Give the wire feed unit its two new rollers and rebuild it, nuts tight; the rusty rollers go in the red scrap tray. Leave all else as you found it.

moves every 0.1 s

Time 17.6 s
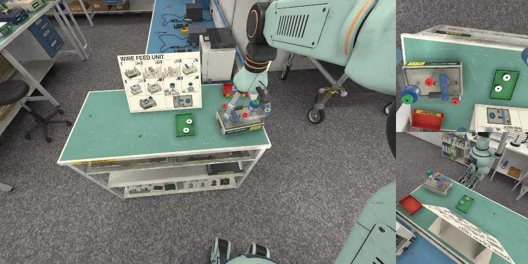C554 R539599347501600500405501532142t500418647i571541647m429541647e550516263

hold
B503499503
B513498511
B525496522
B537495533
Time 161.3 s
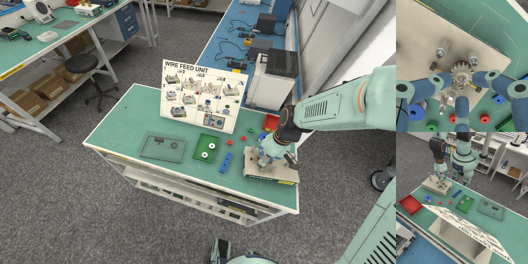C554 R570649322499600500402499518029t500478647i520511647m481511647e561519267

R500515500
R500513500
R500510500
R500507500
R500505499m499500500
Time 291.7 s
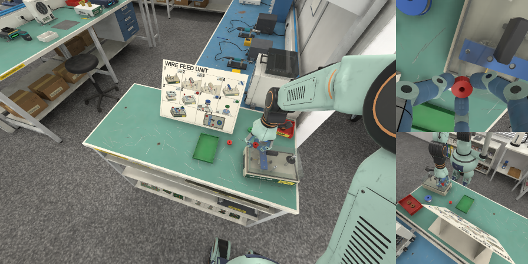C554 R563646338499600500464500407021t500482648i516510648m484509648e558524275

Rt500503499i498498499m502499499
Rt500507497i492495496m508496496
R500500500500504500500t500512495i486492493m513493493
R500500500500523500500t500517492i480488488m519489488
R500500500500543500500t500518491i479487487m521488487
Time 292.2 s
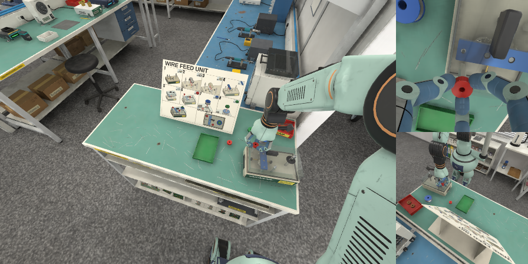C554 R563646338500600500443500418019t500483647i515509647m486509647e558524274

R500500500500551500500t500519490i477487485m522487485
R500500500499553500500t500521488i475486483m524485483
R500500500499554500500t500522487i472485480m526484481
R499499500500554500500t500523487i471484480m527483480
R499499500500555501500
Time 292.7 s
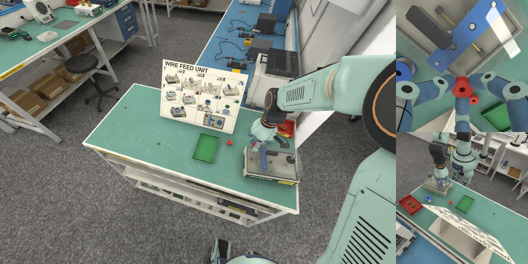C554 R563646338500600500400500504018t500483646i515508646m486509646e558524274

R499500500500555501500
R499499500499555500500
R499499500499555500500
R499500500500554501500
R499499500500554501500
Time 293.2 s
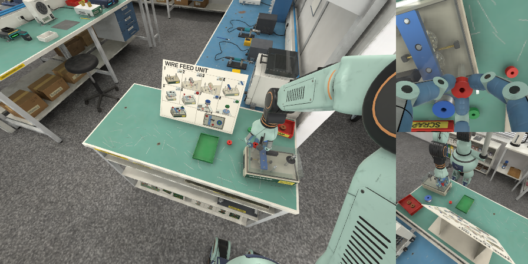C554 R563647338500600500452500588018t500483646i515508646m486508646e558524275

R499499500500554500500
R499500500500554500500
R499499500500554501500
R499499500500553501500
R499499500500545500500
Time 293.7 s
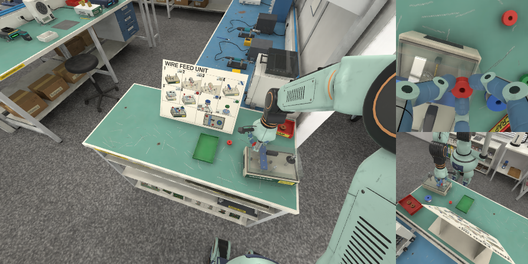C554 R563647337500600500547500588018t500483646i515509646m485508646e558524274

R499499500500537500500
R499499500500534501500
R500499500500533501500
R500499501500533500500
R499499501500532500500
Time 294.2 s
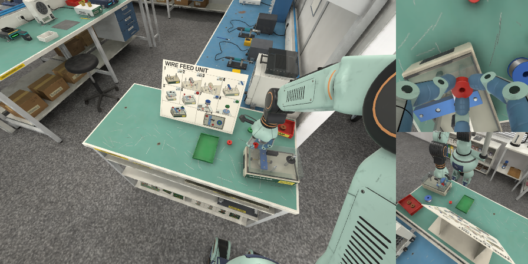C554 R563647338500600500591500541018t500483646i515509646m486509646e558524275

R499499500500532500500
R500499500500533500500
R500499500500533501500i471484479m527482479
R500499500500532501500
R500499500500533500500
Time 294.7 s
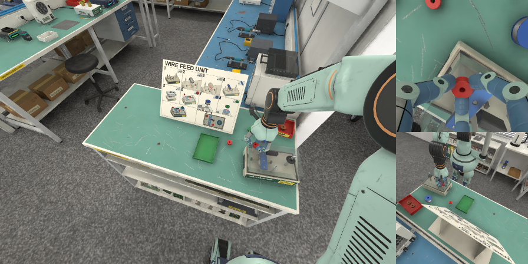C554 R563647337499600500598501480018t500483646i515509646m486508646e558524274

R499500500500533500500
R499499500500532500500
R500499500499533500500
R500500500499533500500
R500499500500533500500
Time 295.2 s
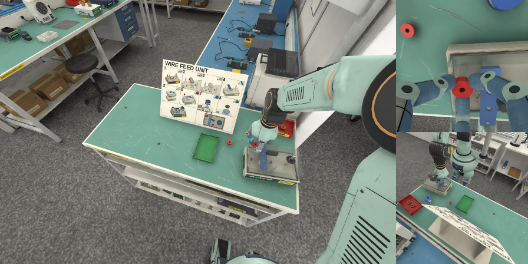C554 R563647337500600500568500427018t500483646i516508646m486509646e558524275

R500499500500533500500
R500500501500532500500i470487479m525480480
R500499501500530500500
R500499500500525500500
R500499500500515500500i468488479m523478480
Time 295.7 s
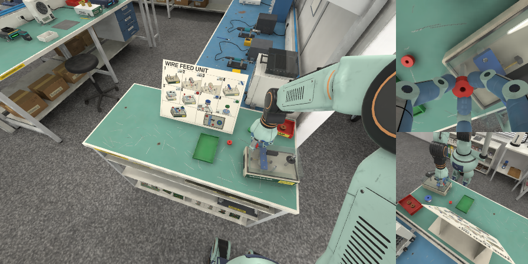C554 R562647338500600500522500402018t500483646i517506646m488511646e558524275

R500500500500500500500
Ri467490479m522477481
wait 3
Rt501522488m522479481
Rt500511495i484494492m511490493
Rt500499500i500500501m500500501
Rt500498500i502501500m498501500
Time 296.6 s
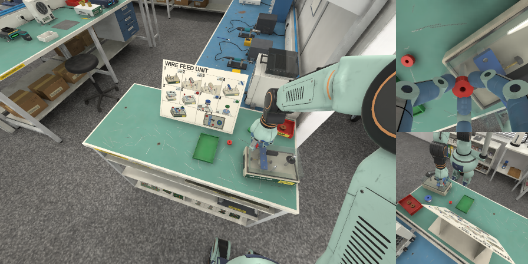C554 R562647338500600500525500403019t500483647i518507647m487511646e558524275

Rt500496500i503502500m496502500
Rt500494499i504504499m493502499
Rt500494500i503505500m492501500
Rt500496500m495500500
Ri500502500
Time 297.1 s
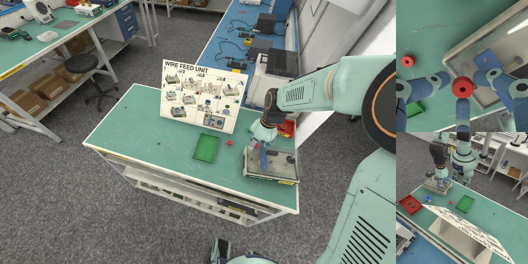C554 R562647338500600500525500403033t500475646i522511647m479513646e558524275

hold
hold
R500492500t500501500
R499484500500499500500
R496482503500493500500
R493485507500485500500
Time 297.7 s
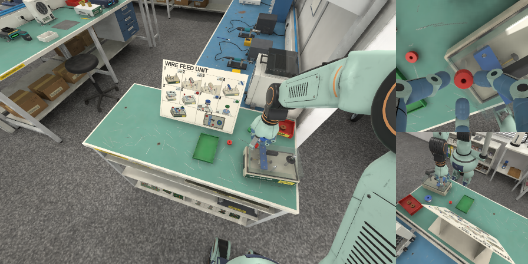C554 R562641338500600500529500404033t500476646i522512647m479513646e558522272

R487492512500471500500
R482500516500459500500
R480506518500452500500
R480510518500449500500
R481514517500448500500
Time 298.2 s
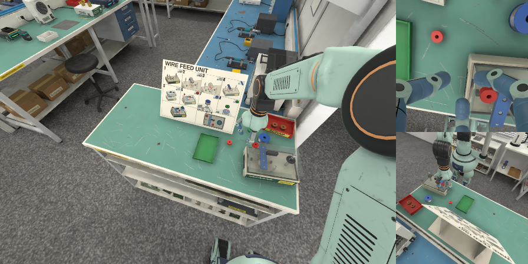C554 R553642346500600500587500451033t500476646i522512647m479513646e554526278

R482516516501448500500
R484518515501448500500
R485520514501447500500
R488522512501448500500
R490523509500448500500
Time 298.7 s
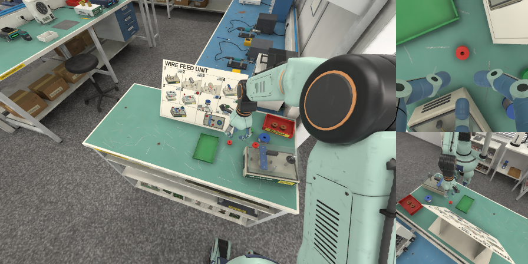C554 R544652355501600500589499546033t500476646i522512647m479513646e550535287

R492521506500449500500
R495519505501448501500
R498515503501451501500
R499511501500455500500
R499507500500468500500
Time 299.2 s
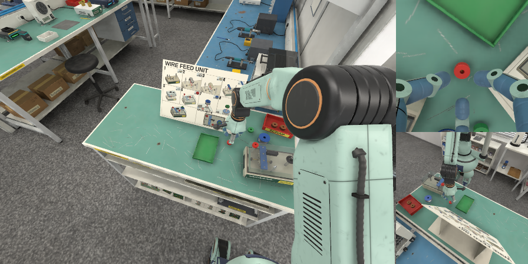C554 R542662357500600500516500599033t500476646i522512647m479513646e548541292

R499505500500480500500
R500503500500491500500
R500502500501497500500
hold
R500501500
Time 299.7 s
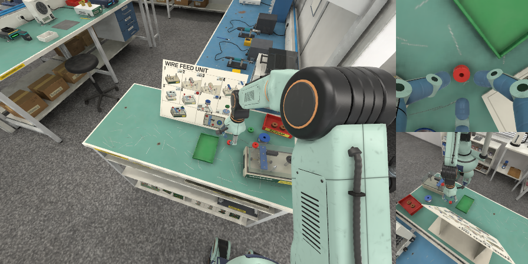C554 R541663357500600501496499600033t500476646i522512647m479513646e548541293

hold
hold
R501502500
R501506500
R501510500
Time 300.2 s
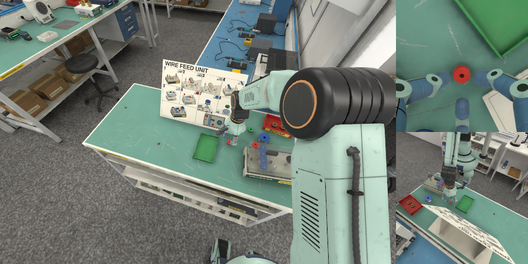C554 R542665357500600500497500600033t500476646i522512647m479513646e548542293

R500513500
R500513500
R500512500
R500510500
R500507500
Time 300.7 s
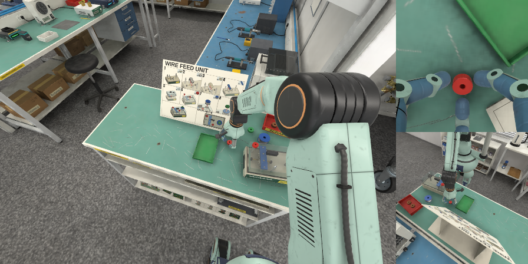C554 R542671357500600500497500600033t500476646i522512647m479513646e548546296

R500503500
R500501500
Rt500505500i495498500m503498500
hold
Rt500505500i495498500
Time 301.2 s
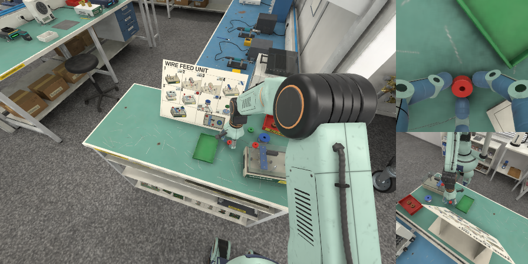C554 R542672357500600500497499600027t500479646i519511647m481511646e548547296

Rt500505500i495497500m503498500
Rt500505500i495497500m503498500
Rt500499500i499499500m503498501
Rt500502499i496497498m502499499
Rt500508497i490494495m508495496
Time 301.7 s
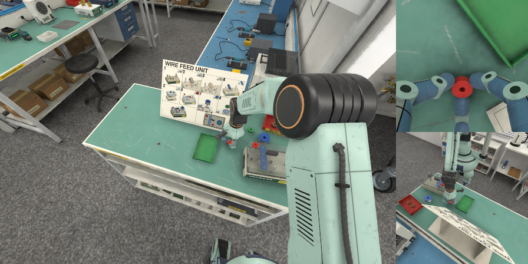C554 R542672357500600501497499600022t500482647i516509647m483510647e548546296

Rt500513494i485491491m513492492
Rt500510495i488493493m510494494
Rm510494495
R500497500t500509496
R500494500i489493494
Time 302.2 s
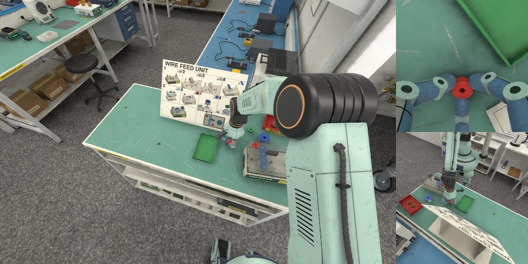C554 R542671357500600500497500600019t500483646i515509646m484509646e548546296

R500490500
R500488500
R500491500
R500496500
hold
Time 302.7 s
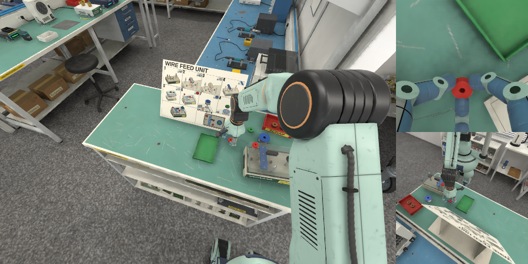C554 R542667357500600501497499600019t500483646i515509646m484509646e548544294

hold
R500492500500493500500
R501483499500484500500
R503473496500473500500
R506466492500462499500t500510496i488492494m511494495
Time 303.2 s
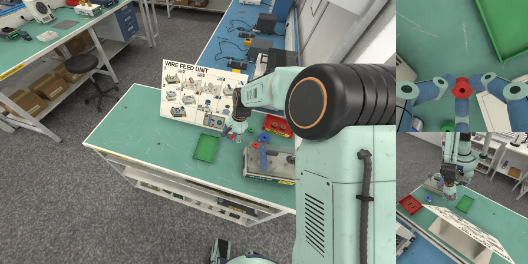C554 R543658356500600501466499594019t500483646i515509646m484509646e549539291

R512461487500457499500t500511495i487491493m513493493
R517459481499455500500t500512494i485490492m514492492
R521464476499455500500t500513494i484490491m515491492
R526469471500454500500
R529475468500454499500
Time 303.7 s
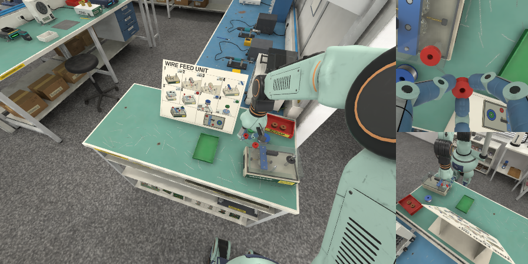C554 R554639343500600501406499535019t500484646i515509646m484509645e554524275

R530481466500455499500
R531488465499455499500
R533493464499454499500
R534498463500454499500
R533503463500454499500
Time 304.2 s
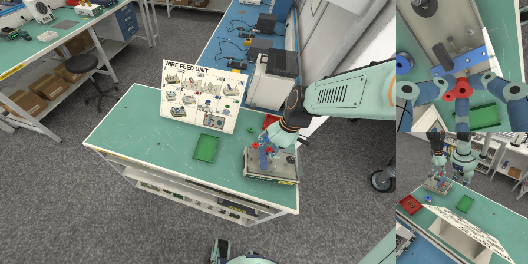C554 R571634323500600501412500452019t500484646i515509646m484509645e559514259

R526510470499457499500
R520514478499460499500
R512514487500471499500
R506510494500483499500
R502506498499492500500
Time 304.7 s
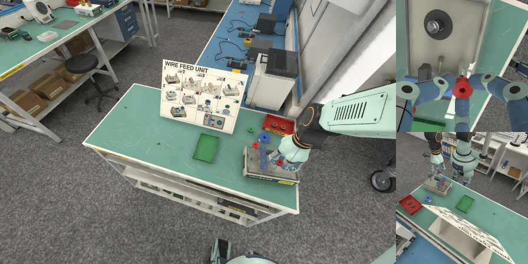C554 R579640314500600500450500414019t500484646i515509646m484509645e562514257

R500503500t500509496i489493494m509494495
R500502500
hold
hold
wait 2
R500501501
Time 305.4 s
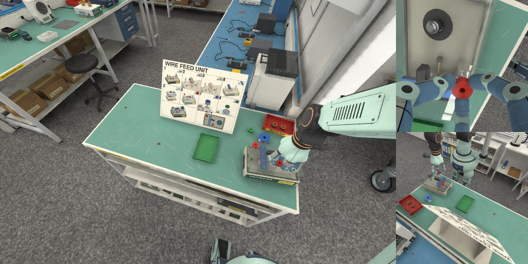C554 R579641314500600500450500413019t500483646i515509646m484509645e563514258

R500502501
R500503501
R500504500
R500504500
R500504500
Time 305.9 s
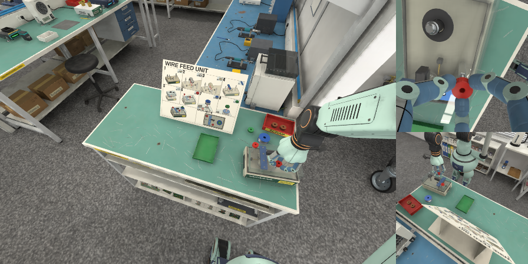C554 R579643314500600500450500413019t500483646i515509646m484509645e563515259

R500504500
R500504500
R500504500
R500504500
R500504500
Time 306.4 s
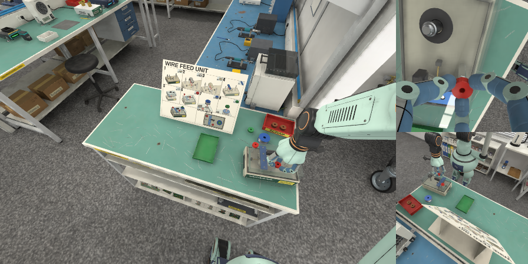C554 R579645314500600500450499413019t500483646i515509646m484509645e564516261

R500503500
hold
Ri489492494m511493495
Ri490492495m510494496
Ri489492494m511494495
R500501500501513500500t500512494i487490492m514492493
R500501500500537500500t500513494i485490492m515491492
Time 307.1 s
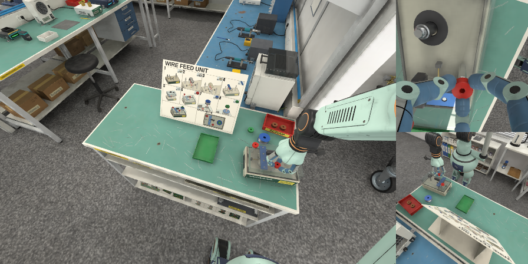C554 R579645314500600500437500422019t500484646i515508646m484510646e564516261

R500501499500553500500i484490491
R500501499500557500500
R500501499500558500500
R500501499500558501500
R499501499500559501500
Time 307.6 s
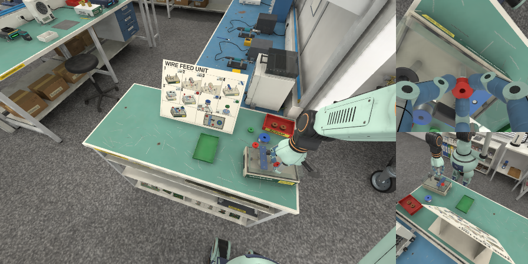C554 R579645314500600501402500520019t500484646i515508646m484510646e563515260

R499501499499560501500
R499501499499559501500
R499501500500560500500
R499501500500558500500
R499501500500558501500
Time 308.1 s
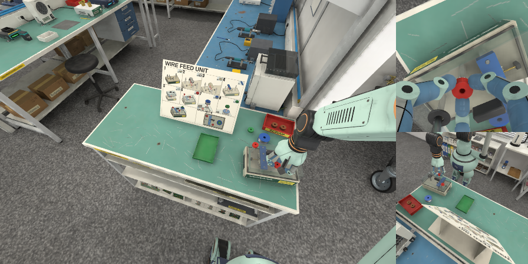C554 R578646314500600500475500597019t500484646i515508646m484510646e563516261

R499501500500559501500
R499501500500560500500
R499501501500558500500
R499501501500559501500
R499501501500559501500i484491492m514490492
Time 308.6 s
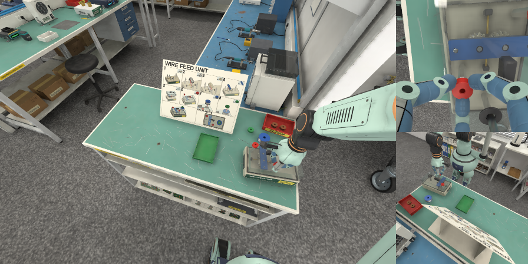C554 R578646314500600500576500565019t500484646i515509646m484510646e563516261

R500501501500559501500
R500501501500559500500
R500501501500558500500
R500501501500560501500
R500501501500559501500
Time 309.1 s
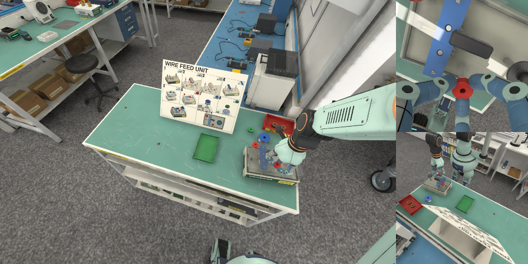C554 R578646315500600500591500460019t500484646i515509647m484510646e563516261

R501501501500557500500
R501501500500555500500
R500500500500543500500t500506497i492495496m507495496
R500499499500524500500t500501500i500500501m501500500
R500498499500496500500t500498500i502501500m498501500
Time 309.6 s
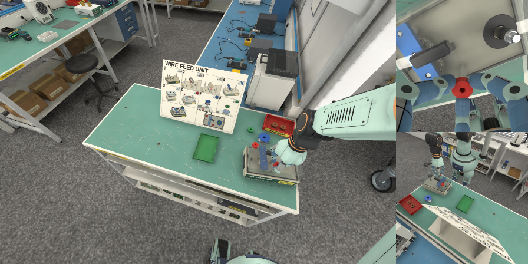C554 R579645314500600500543500409021t500482647i516509647m484510646e563516261

R500497499500466500500t500496500i503502500m496502500
R500497499500447500500t500494499i505503499m494503500
R500498500500442500500t500494499i506503499
R500500500500440500500t500496500i503502500m498501501
R500500500500441500500
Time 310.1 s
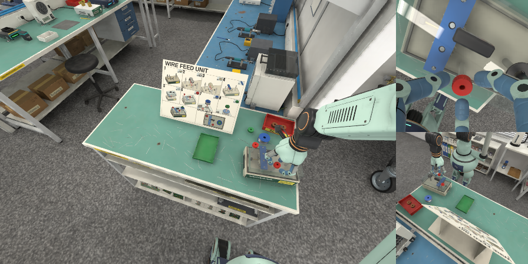C554 R579645314500600500599500487034t500475646i521513647m478513646e563515260

R500500500500441500500
R500500500500441499500
R500500500500442499500
R500500500500442500500
R500500500500441500500
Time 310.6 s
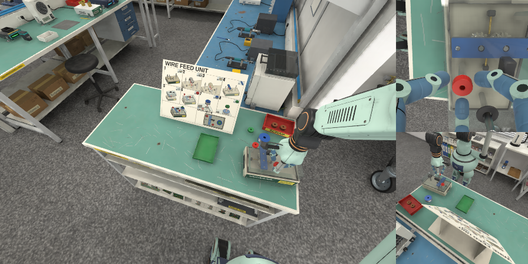C554 R579644314500600500555500583034t500475646i521513647m479512647e563515260

R500500500500441500500
R500500500500441500500
R500500501500442500500
R500500501500442500500
R500500500500441500500
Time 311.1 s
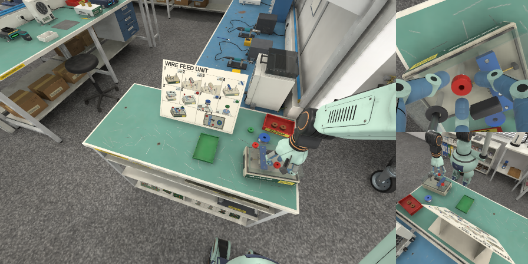C554 R579644314500600500450500586034t500475646i521513647m479512647e563515260

R500500500500440499500
R500500500501441499500
R500500500500441500500
R500500499500441500500
R500501500500442500500
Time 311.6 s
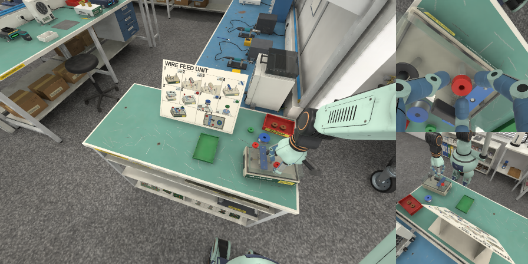C554 R578644314500600500400500492034t500475646i521513647m479512647e563515260

R500501500500441499500
R500502500500441499500t500505500i495497500m505497500
R500502500500442500500
R500501500500455500500t500505500i495497500m505497500
R500500500501477500500t500505500i495497499m505497499
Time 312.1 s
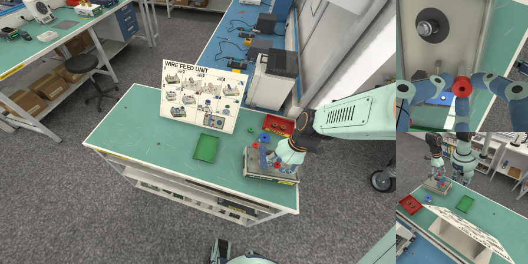C554 R578645314500600500449500414023t500480646i517510647m483510647e563516261

Rt500505500i495497499m505497499
Rt500501500i499499499m501499499
Rt500504498i493495497m507496497
R500501500500514500500t500509495i487492493m513493493
R500501500499537500500t500513493i483489490m517491490
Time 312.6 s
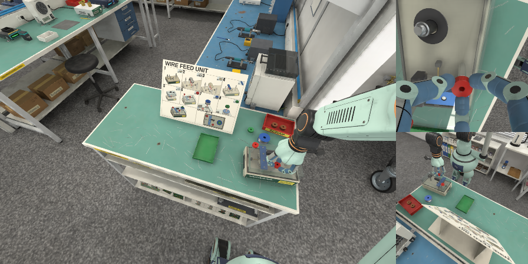C554 R579645314500600500438500422019t500482646i515509647m485509646e563515260

R500500500499554501500
R500500500500559501500i483491490
R500500500500559500500i483492491m514490492
R500499500500559500500
R500499500500559500500
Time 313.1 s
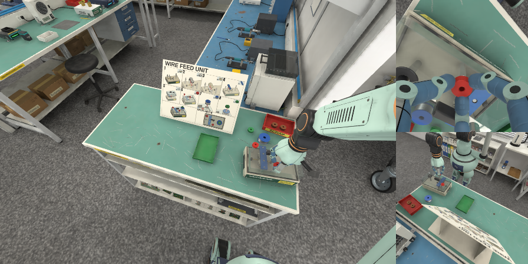C554 R579645314500600500402500521019t500482646i515509646m485509646e563516261

R500500500500558500500
R500500500500558501500
R500500500500559501500
R500500500500560501500
R500499500500558500500
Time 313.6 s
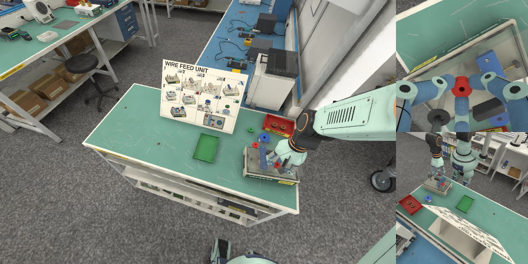C554 R579645314500600501475500597019t500482646i515509646m485508646e563516261

R500499500499559500500
R500500500500559501500
R500500500500558501500
R499499500500559500500
R499500500500559500500
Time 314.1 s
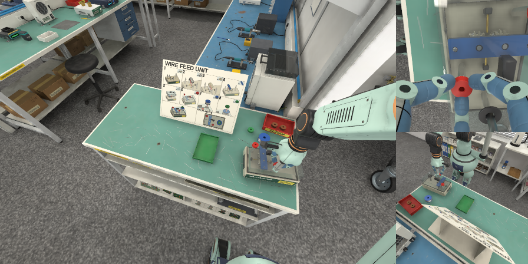C554 R578645314500600500577500564019t500483646i515509646m485508646e563516261

R500500500500559501500
R500499500500558501500
R500500500500559500500
R499500500500559500500
R499499500500558500500
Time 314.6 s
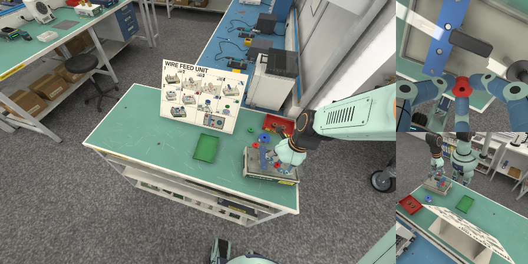C554 R578646314500600500591500459019t500483646i515509646m485509646e563516261

R500500500500557500500
R500500500500554501500
R500499500500543501500t500506498i491496496m508495496
R500499500500524500500t500501500i499500500m501500500
R500499500500496500500t500498500i502501500m498501500
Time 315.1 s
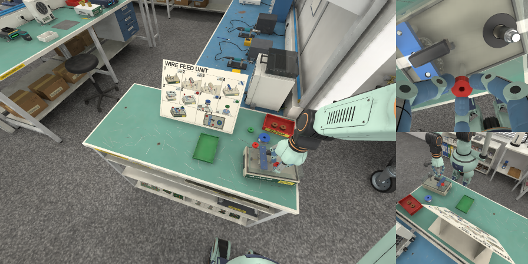C554 R579645314500600500543500410021t500482646i516510647m484509647e563516261

R500498500500466500500t500496500i504502500m496502500
R500498500500447499500t500496499
R500498500500442499500i503501500
R500500500500441500500t500499500i503502500m498502500
R500500500500441500500t500499501i502501500
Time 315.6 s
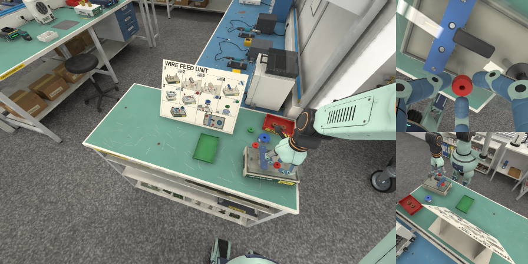C554 R579645314500600500599500487030t500477646i520512647m480511646e563515260

R500500500500441500500t500499501m498501500
R500500500500442500500
R500500500500442500500t500499500
R500500500500441500500
R500500500500441500500
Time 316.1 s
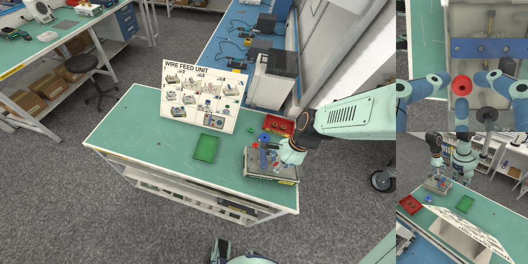C554 R579645314500600500555500583032t500476646i521512647m479512647e563515260

R500500500500442500500
R500500500500442500500
R500500500500441500500
R500500500501441500500
R500500500501441499500
